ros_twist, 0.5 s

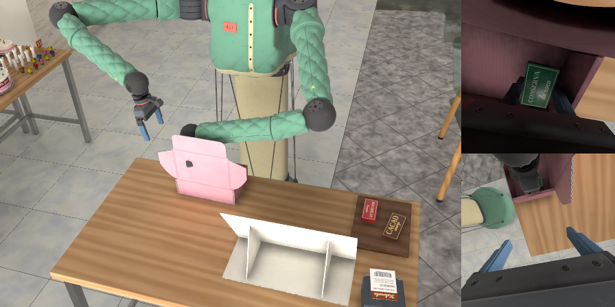R 603 -236 246, 1 17 -99, 100 -3 0, 110. L 611 -71 43, 0 0 -100, -4 -100 0, 54. Base. Camera 2028 634 1346, -74 -29 -61, -32 95 -6

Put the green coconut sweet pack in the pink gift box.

right_twist: {linear: {x: 0.000, y: 0.000, z: 0.000}, angular: {x: 0.00, y: 0.00, z: 0.00}}
right_gripper: {position: 0.110}
left_twist: {linear: {x: 0.000, y: -0.001, z: -0.046}, angular: {x: 0.00, y: 0.01, z: 0.00}}
left_gripper: {position: 0.060}
cmd_vel: {linear: {x: 0.000, y: 0.000}, angular: {z: 0.000}}
